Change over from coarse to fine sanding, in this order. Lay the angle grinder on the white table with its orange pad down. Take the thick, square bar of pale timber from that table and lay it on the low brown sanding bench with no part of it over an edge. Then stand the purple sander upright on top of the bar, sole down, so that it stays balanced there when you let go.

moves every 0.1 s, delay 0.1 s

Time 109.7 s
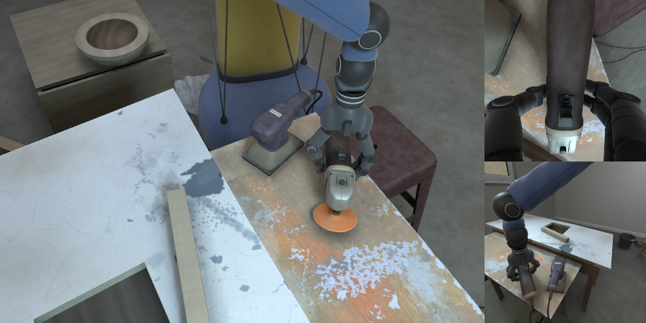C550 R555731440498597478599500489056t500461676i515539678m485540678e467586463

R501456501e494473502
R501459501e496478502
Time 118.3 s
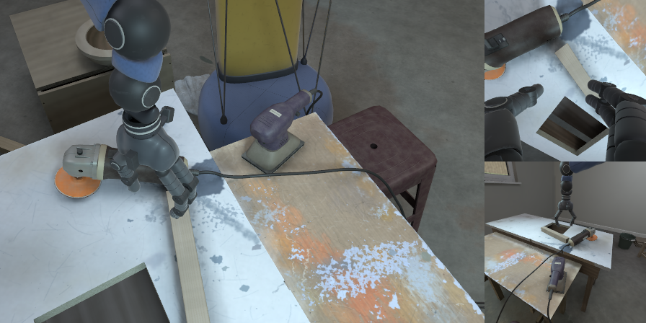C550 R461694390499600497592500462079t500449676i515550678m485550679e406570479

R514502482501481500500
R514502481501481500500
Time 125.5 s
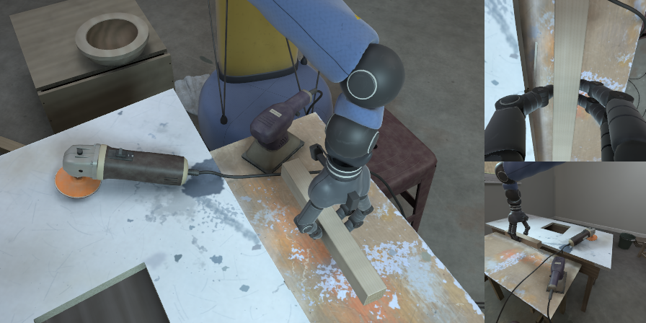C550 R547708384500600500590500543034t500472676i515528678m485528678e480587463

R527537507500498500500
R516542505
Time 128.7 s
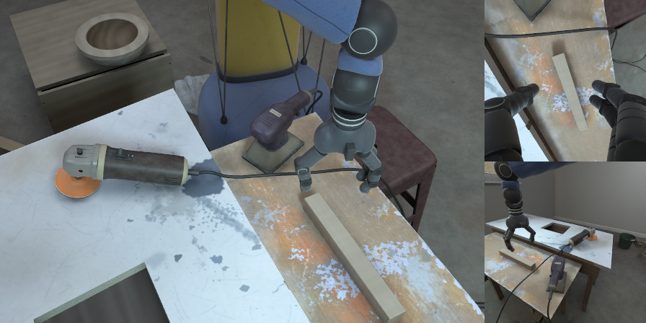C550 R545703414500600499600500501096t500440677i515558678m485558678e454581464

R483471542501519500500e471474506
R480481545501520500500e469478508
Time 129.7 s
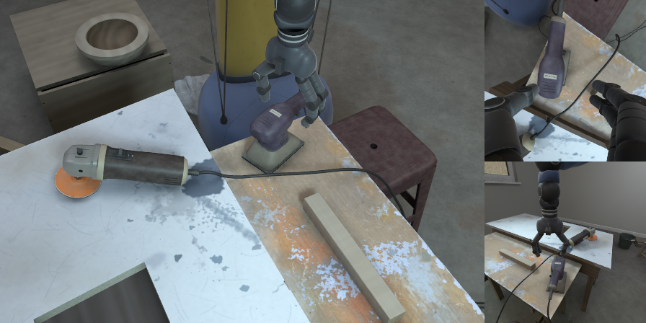C550 R522701462501600499579499438096t500440677i515558678m485558678e421578472

R492519520501507500500e494512501
R497516510e498511500
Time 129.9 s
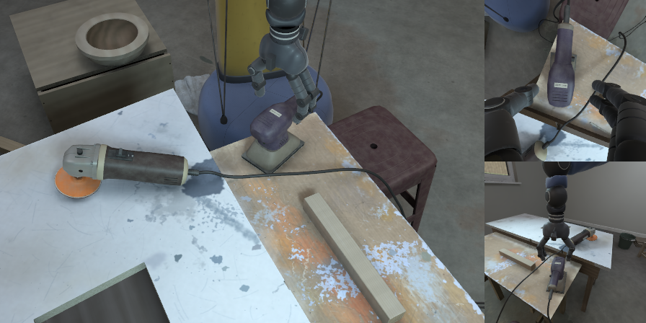C550 R520705466500600499575499434096t500440677i515558678m485558678e420580472

R500511504e498509500
R500506502
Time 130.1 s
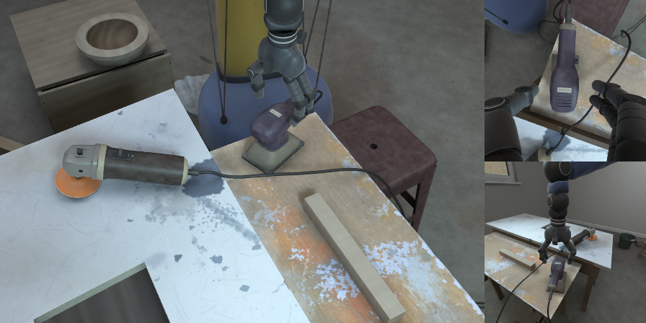C550 R520708467501600500574500433096t500440677i515558678m485558678e420582472

hold
hold
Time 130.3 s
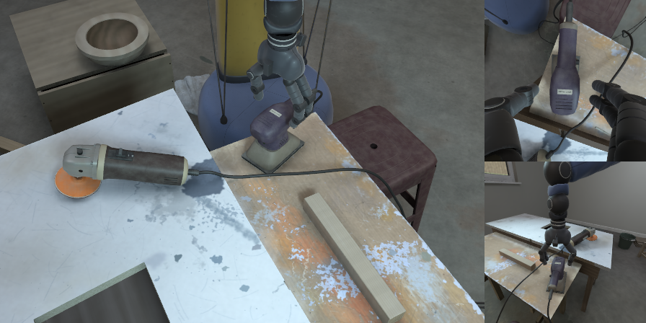C550 R520709467501600500575499433096t500440677i515558678m485558678e420582472

R500503501
R500509500500500501500
R500517500
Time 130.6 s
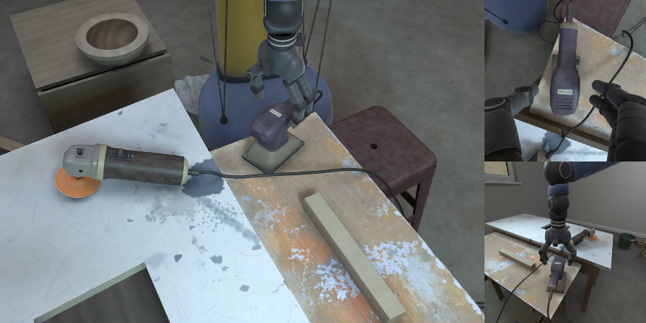C550 R520710467500600500575500433096t500440677i515558678m485558678e420583471

R501523500
R501525502
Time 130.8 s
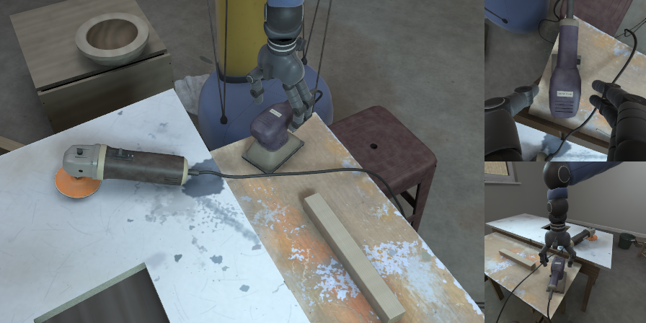C550 R520714466500600500575500433096t500440677i515558678m485558678e421587471

R501522501500499500500
R501515501e501509499
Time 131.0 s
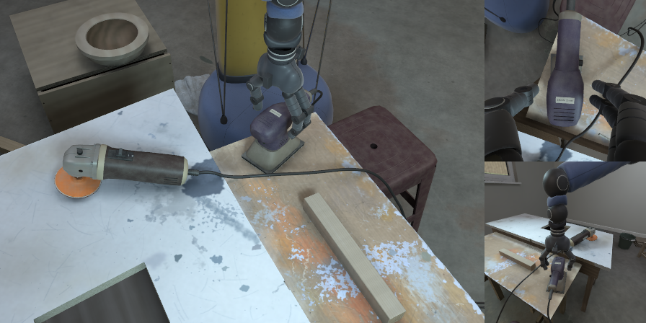C550 R520720467500600500575501434096t500440677i515558678m485558678e422590471

R501508501
R500502501
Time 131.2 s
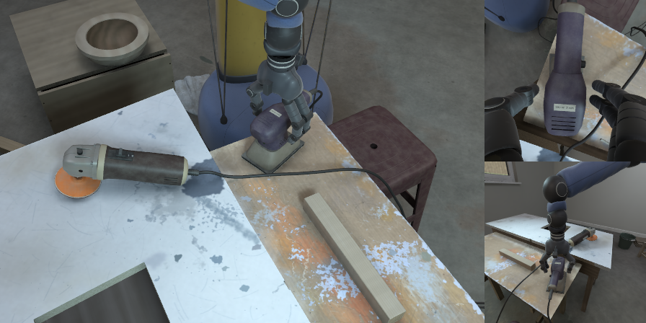C550 R520723466500600501575501434096t500440677i515558678m485558678e423591470

R500500501
hold
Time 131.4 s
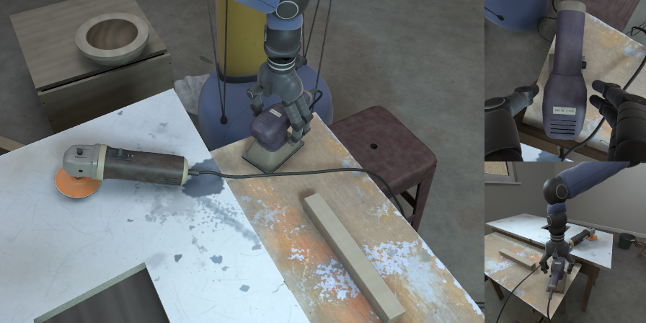C550 R520723466500600500575501434096t500440677i515558678m485558678e423591470

hold
hold
hold
R501499501
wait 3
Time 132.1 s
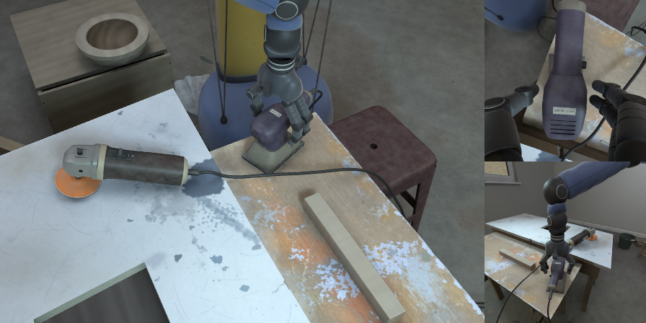C550 R520723466500600500575500434096t500440677i515558678m485558678e423591470

Rt500508500i500492500m500492500
Rt500512500i500488500m500488500
Rm500488500
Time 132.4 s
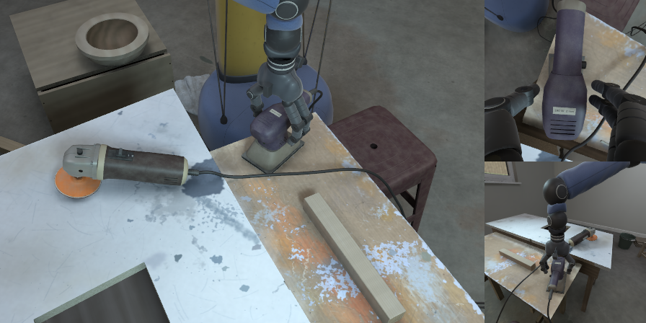C550 R520723466500600500575500434084t500446677i515553678m485553678e423591470

Rt500511500i500488500m500488500
Rt500511500i500488500m500488500
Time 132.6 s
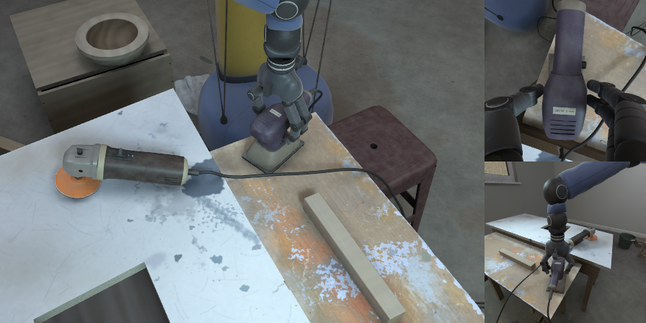C550 R520723466500600500575500434071t500452677i515546678m485546678e423591470

Rt500511500i500488500m500488500
Rt500512500i500488500m500488500
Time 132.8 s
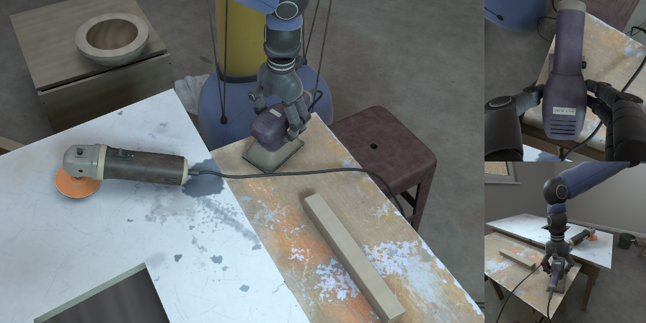C550 R520723466500600500575500434058t500459677i515539678m485540678e423591470

Rt500505499i500497499m500496499
Rt500516496i500491497m500487497
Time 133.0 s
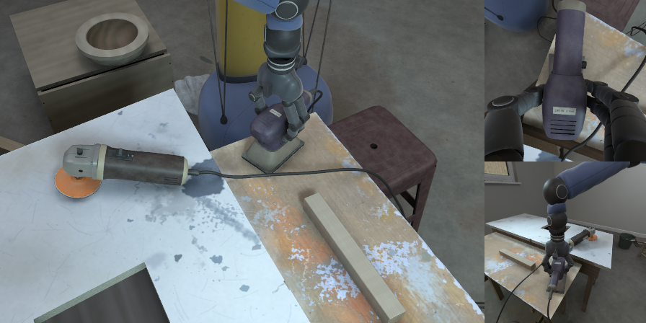C550 R520723466500600500575500434056t500459677i515536679m485539679e423591470

Rt500528491i500482495m500478494
R501497501t500531489i500479494m500474493
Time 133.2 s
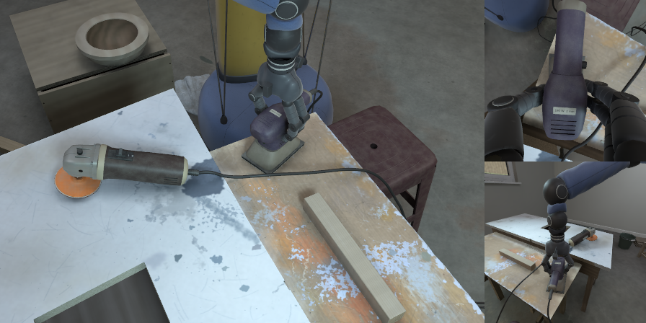C550 R520724467500600500575501434054t500461676i515535678m485539678e423591470

R501493500t500533489i500477494m500472493
R501487500m500472492
R501477501
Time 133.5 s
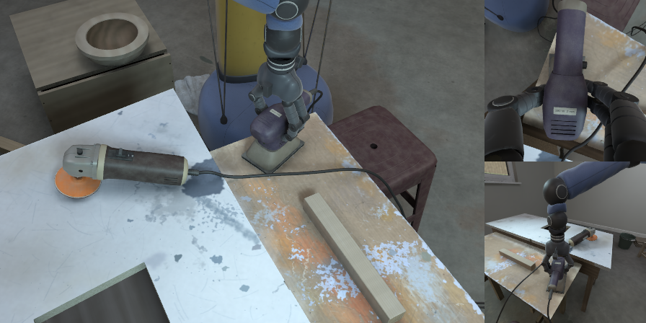C550 R520723466500600500575501434053t500461676i515535678m485539678e423591470

R501467501i500477493
R501456501
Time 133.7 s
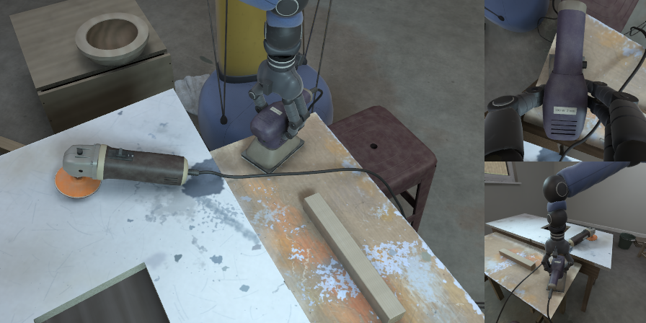C550 R520719467500600500575501434053t500461676i515535678m485539678e422588471

R502454501e494473504
R501458500e495472504
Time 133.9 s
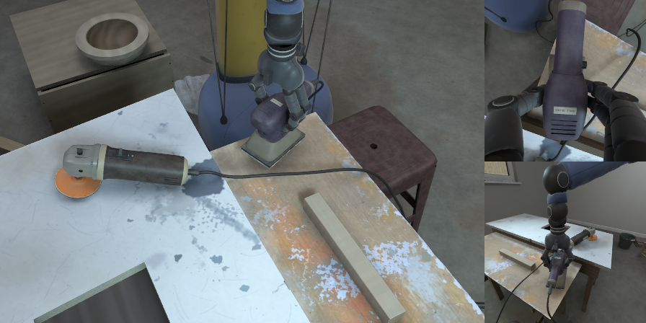C550 R520710467500600500575500434053t500461676i515535678m485539678e420582472

R501467500
R501476501
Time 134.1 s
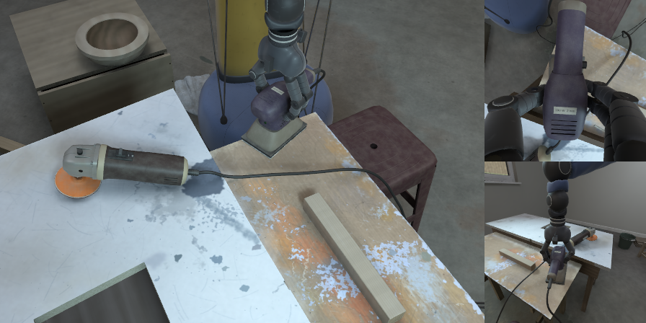C550 R520703466500600500575500434053t500461676i515535678m485539678e420577472

R500486501
hold
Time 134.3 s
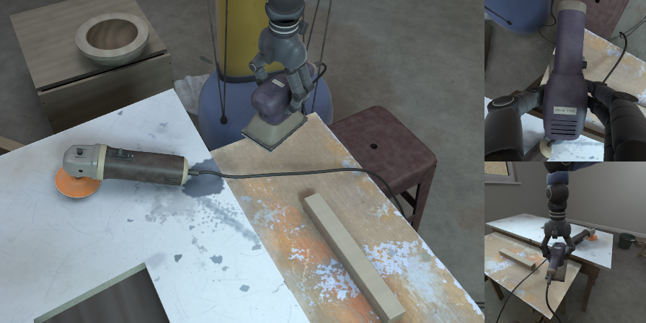C550 R520699467500600500575500434053t500461676i515535678m485539678e419576473

R501494501
hold
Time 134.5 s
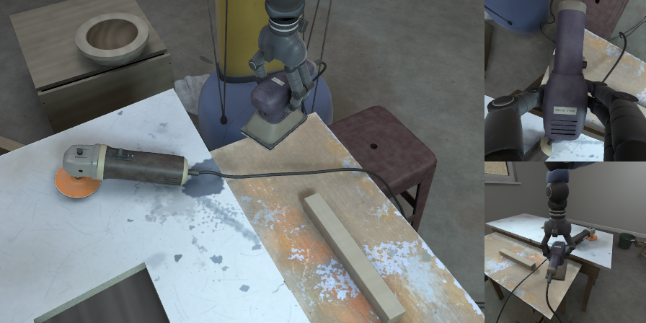C550 R520699466500600500575500434053t500461676i515535678m485539678e420576473

hold
hold
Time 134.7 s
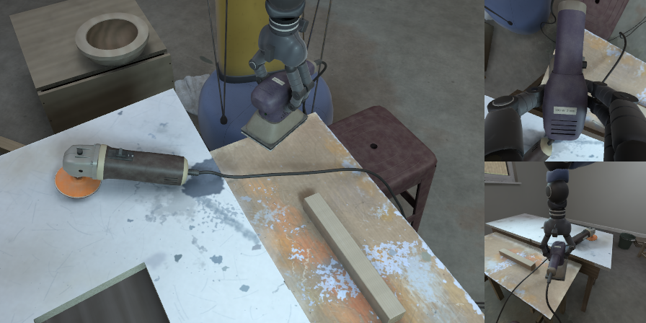C550 R520699467500600500575501434053t500461676i515535678m485539678e420576473

hold
hold
